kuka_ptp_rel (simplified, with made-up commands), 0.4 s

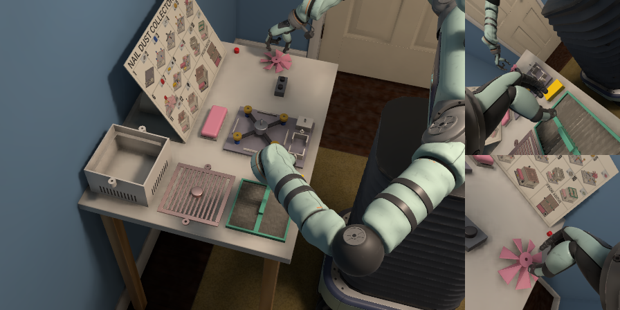R joints 54 76 -67 102 59 -47 67, 538 -333 53, 0 0 -100, 100 8 0, 23, tips 13 15 104, 13 64 105, 5 36 62. L joints 54 75 -60 114 126 -63 -42, 400 206 98, 0 0 -100, 10 99 0, 33, tips 13 -16 104, 20 -62 105, 6 -62 105. Torso joints 221. Base. Camera 324 983 1166, 16 -60 -78, -96 -27 1

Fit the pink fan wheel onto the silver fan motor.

R: PTP_REL {A1 -2.80, A2 -3.39, A3 -0.14, A4 -3.61, A5 -4.41, A6 2.52, A7 0.19}
R: GRIP(21.5)
R: SET_thumb({thumb_x 0.0, thumb_y 1.3, thumb_z 0.0})
R: SET_index({index_x 0.1, index_y -1.2, index_z 0.0})
L: PTP_REL {A1 -0.08, A2 0.08, A3 0.03, A4 0.04, A5 0.02, A6 0.04, A7 -0.09}
